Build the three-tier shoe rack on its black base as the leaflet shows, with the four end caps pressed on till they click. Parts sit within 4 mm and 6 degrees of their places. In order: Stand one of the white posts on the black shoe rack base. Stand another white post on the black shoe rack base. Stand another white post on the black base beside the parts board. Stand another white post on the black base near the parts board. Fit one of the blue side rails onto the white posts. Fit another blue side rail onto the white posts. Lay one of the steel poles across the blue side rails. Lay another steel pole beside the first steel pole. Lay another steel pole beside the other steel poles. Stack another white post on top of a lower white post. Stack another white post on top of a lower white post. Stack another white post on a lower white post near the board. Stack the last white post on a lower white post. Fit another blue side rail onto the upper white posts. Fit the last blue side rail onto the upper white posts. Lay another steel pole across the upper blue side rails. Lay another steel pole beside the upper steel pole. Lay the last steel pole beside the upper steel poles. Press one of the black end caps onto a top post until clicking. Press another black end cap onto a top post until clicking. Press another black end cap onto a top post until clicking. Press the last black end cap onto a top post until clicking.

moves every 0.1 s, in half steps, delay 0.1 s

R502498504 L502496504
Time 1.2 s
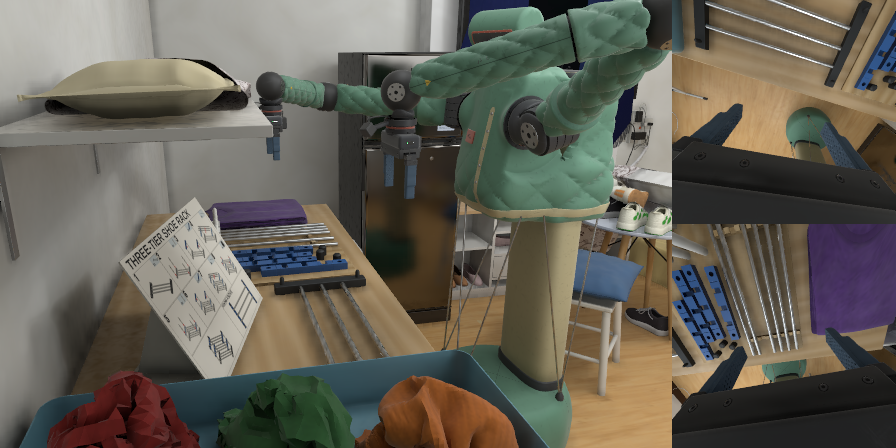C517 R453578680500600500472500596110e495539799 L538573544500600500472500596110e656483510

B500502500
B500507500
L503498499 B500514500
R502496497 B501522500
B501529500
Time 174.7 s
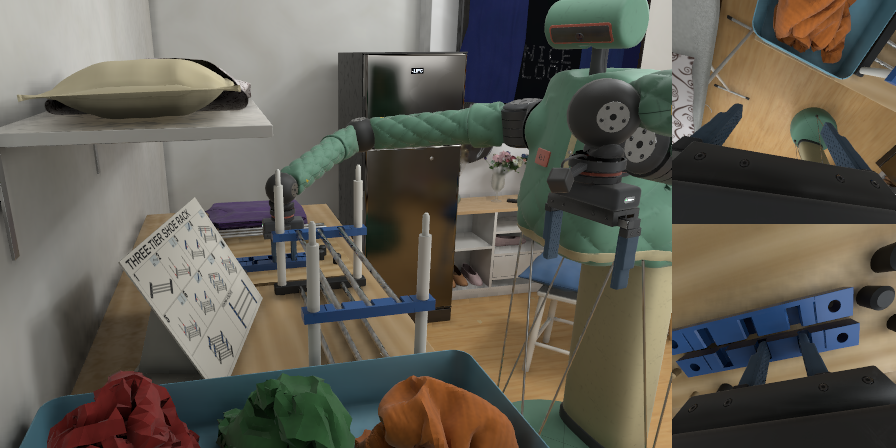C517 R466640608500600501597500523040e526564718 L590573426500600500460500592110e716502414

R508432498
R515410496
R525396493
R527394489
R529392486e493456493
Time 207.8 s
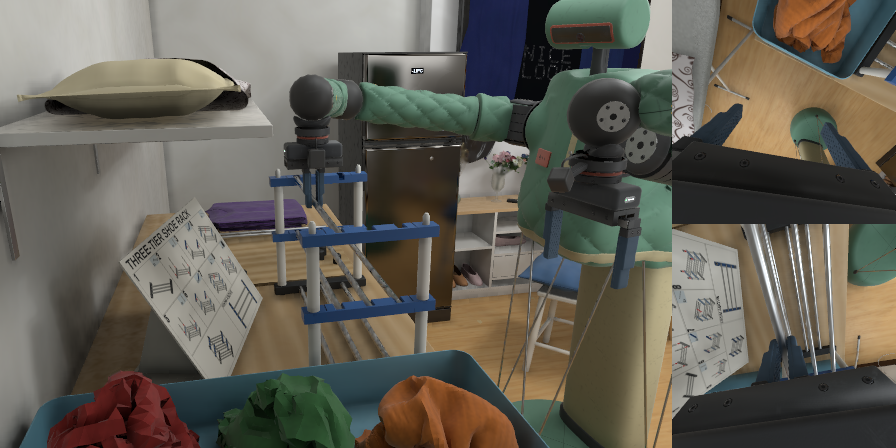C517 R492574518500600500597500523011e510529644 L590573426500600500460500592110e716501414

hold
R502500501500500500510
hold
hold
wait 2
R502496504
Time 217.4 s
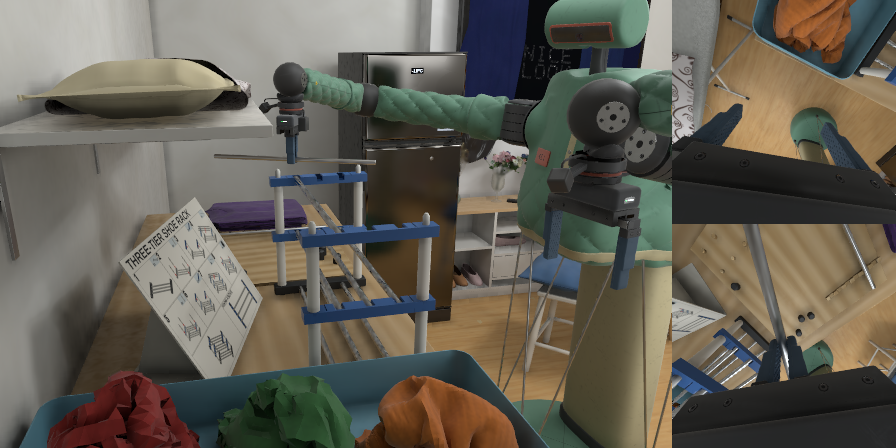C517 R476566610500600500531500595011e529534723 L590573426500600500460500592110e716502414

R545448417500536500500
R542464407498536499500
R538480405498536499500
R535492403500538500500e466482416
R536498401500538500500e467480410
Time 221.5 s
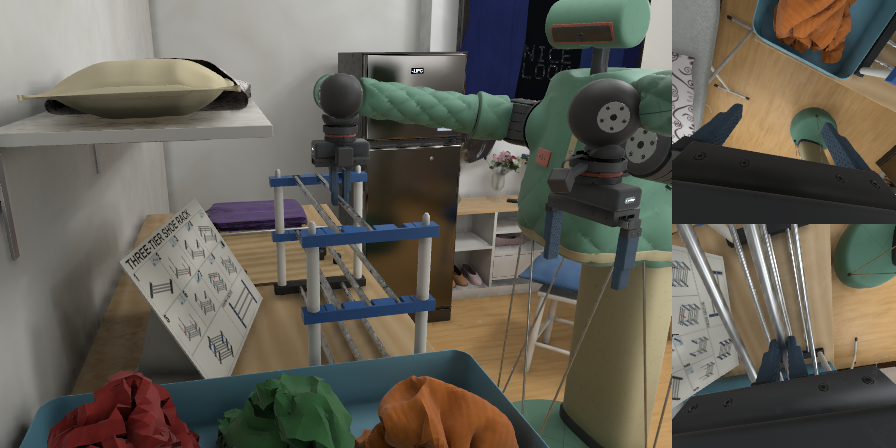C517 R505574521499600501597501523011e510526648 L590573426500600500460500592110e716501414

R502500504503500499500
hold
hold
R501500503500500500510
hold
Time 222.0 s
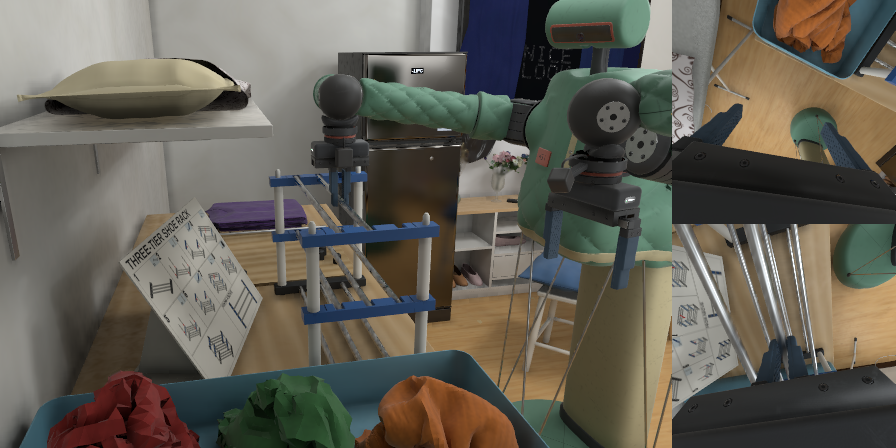C517 R505574521500600501597500523011e510526648 L590573426500600500460500592110e716501414

hold
hold
R503496502
hold
hold
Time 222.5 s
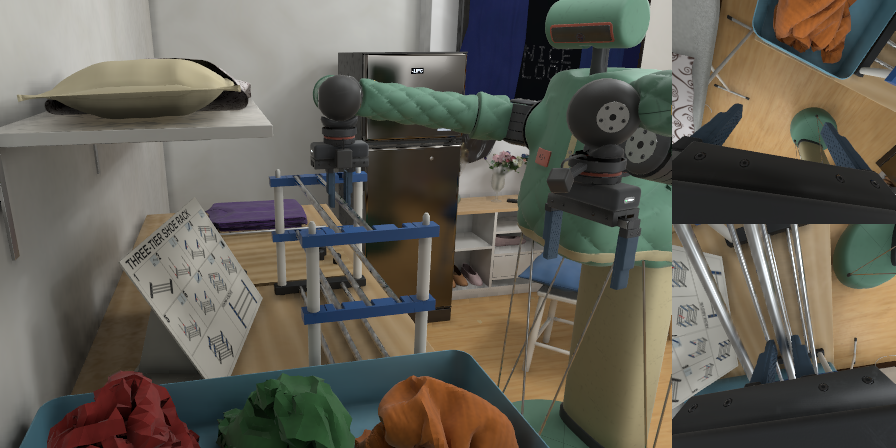C517 R505575521500600501597500523021e510526648 L590573426500600500460500592110e716501414

hold
hold
R501486503
R501472506e503486485
R497462515
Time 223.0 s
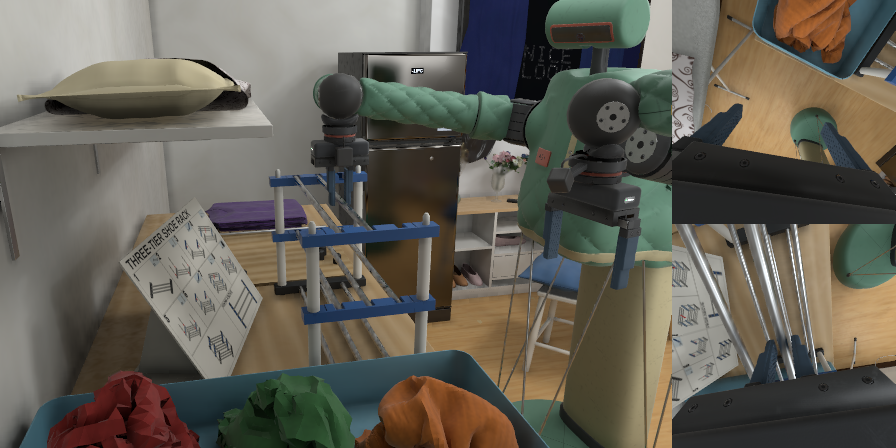C517 R505572521500600501597500523021e510524648 L590573426500600500460500592110e716501414

R491456530
R480458557
R468464582
R462476598
R459484605
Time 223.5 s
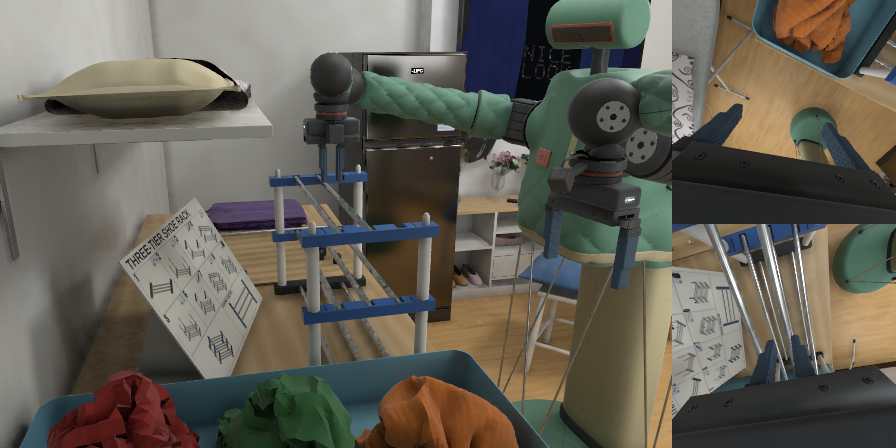C517 R499563538499600501597500523021e511521663 L590573426500600500460500592110e715501414

R460492608e508506583
R459496605
R459496605
R462500602502496501500
R460500601502486501500
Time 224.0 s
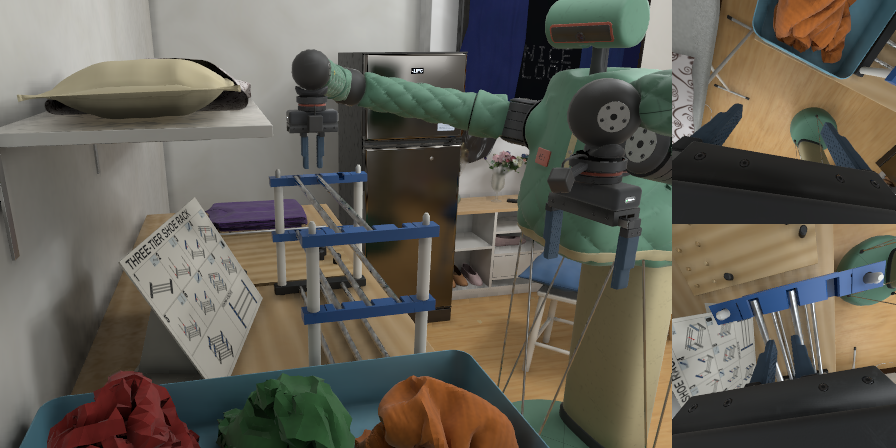C517 R487563566499600501597501524021e515524688 L590573426500600500460500592110e716501414

R460504597500476500500
R460514597500468500500e519520564
R462526595501464498500e520524562
R462536590501462498500e519530557
R463544586500462500500
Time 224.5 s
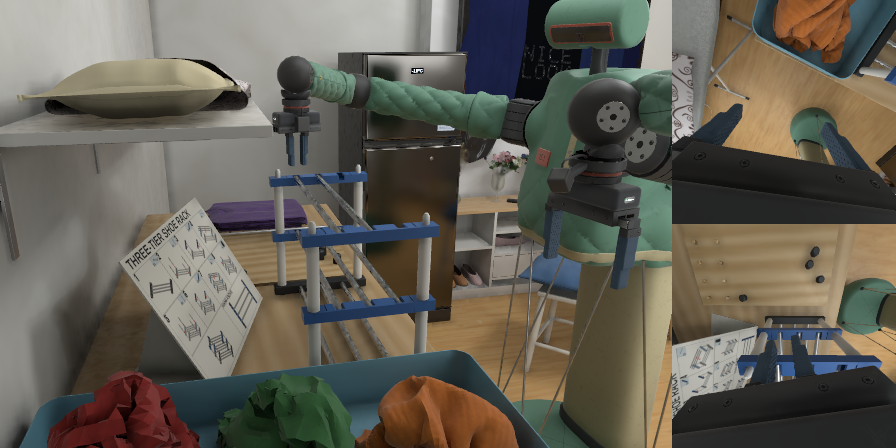C517 R477568591500600501586500551021e522530708 L590573426500600500460500592110e716502414

R462550583500462500500
R463552582500462500500
R465552583500464500500
R465552583500464500500
R466554581500462500500e520524535
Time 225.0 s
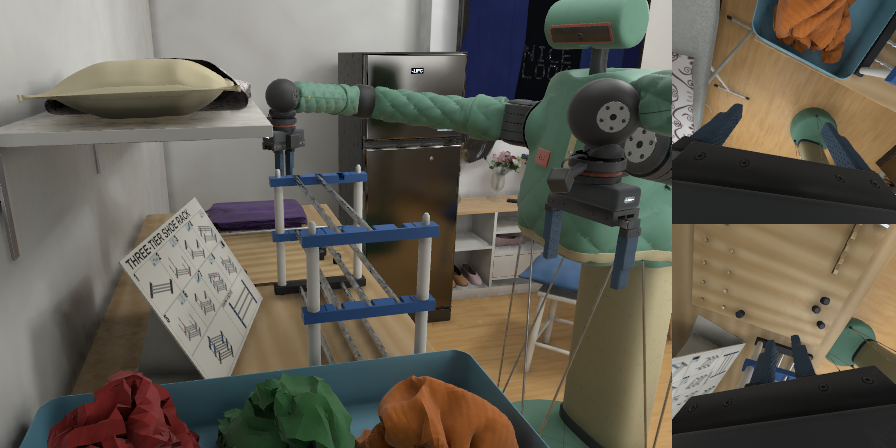C517 R468582611500600500566500575021e527537720 L590573426500600500460500592110e716502414

R466556581500462500500
R465556583500462500500
R463556582500462500500
R465554580500462500500
R465554580502462501500
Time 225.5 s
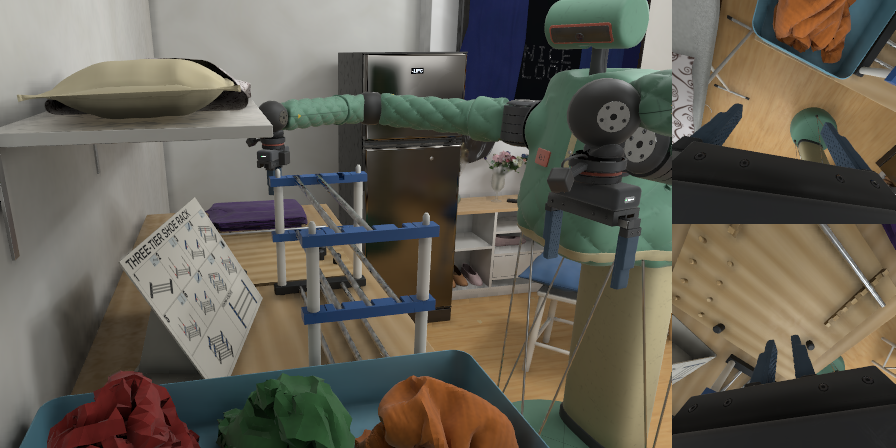C517 R457599635500600500532500595021e536545734 L590573426500600500460500592110e716502414

R465556583502462501500e517520521
R463554582500462500500e513518516
R466552578500462500500e513516516
R466554578499462502500
R463554582499462502500
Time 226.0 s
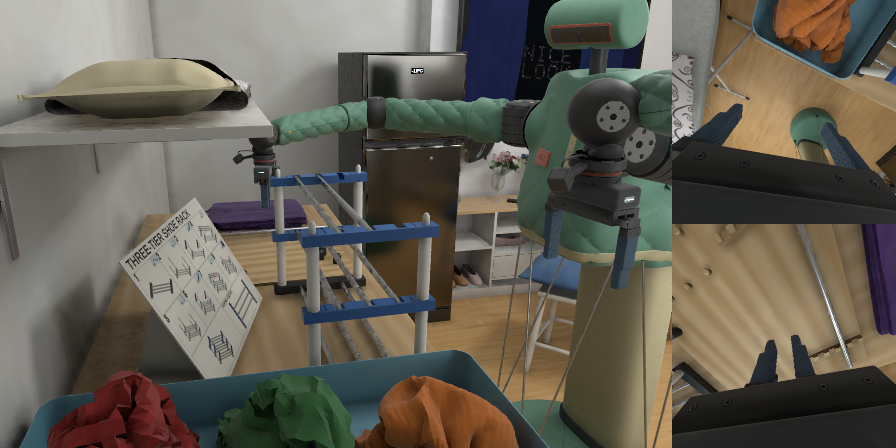C517 R448613654500600501500499600021e540549739 L590573426500600500460500592110e716502414

R465554580500466500500
R469550573500476500500
R473542564502486501500
R481528545
R489516526
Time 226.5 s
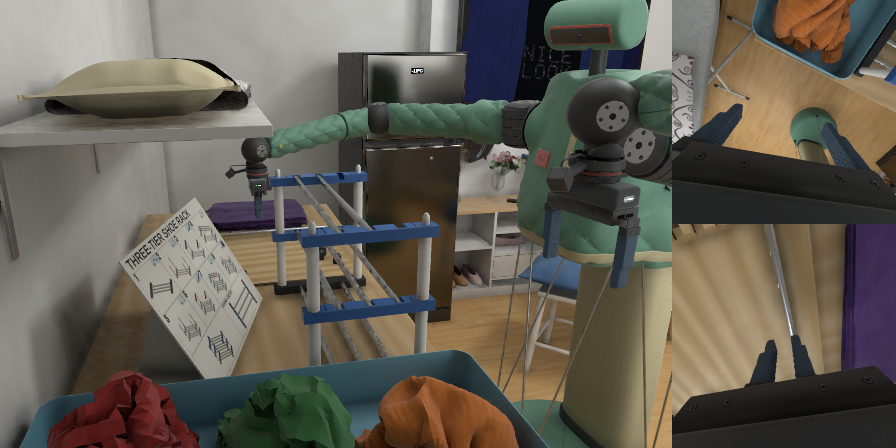C517 R439626673500600500477500597021e544554743 L590572426500600500460500592110e716502414

R495504511
R499500504
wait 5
R501496498
hold
hold
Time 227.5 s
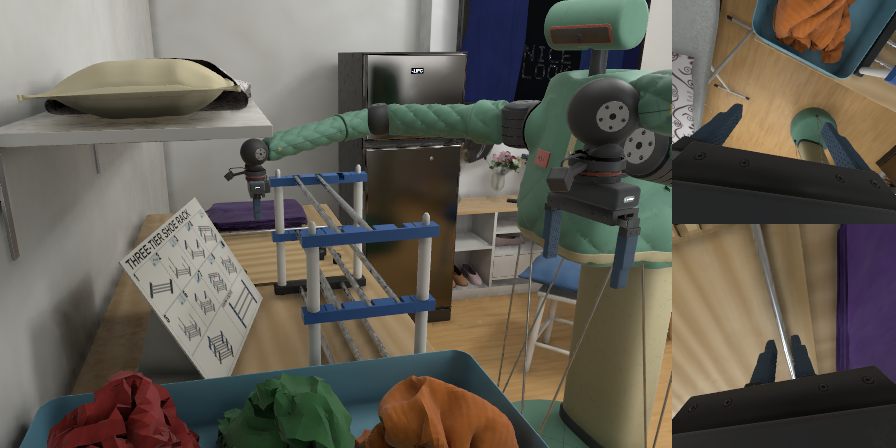C517 R438628676500600501477499597021e544555743 L590572426500600500460500592110e716502414

R502498501
hold
R502500501
R503508499
R503518499
R504532498498500499500e489508485
R506542499 Le486502493
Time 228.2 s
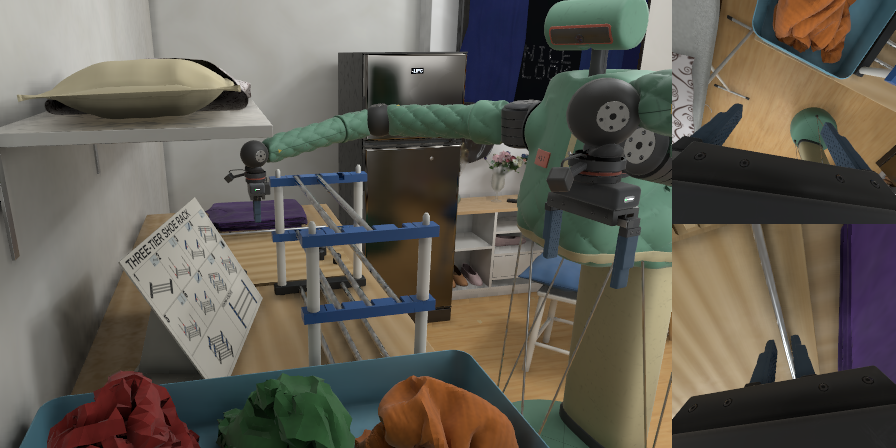C517 R438631675500600501477499597021e544556743 L590573426500600500460500592110e716502413

R504540501
R503536502
R500522500499500502500
R502520501e489502488
Re491502489
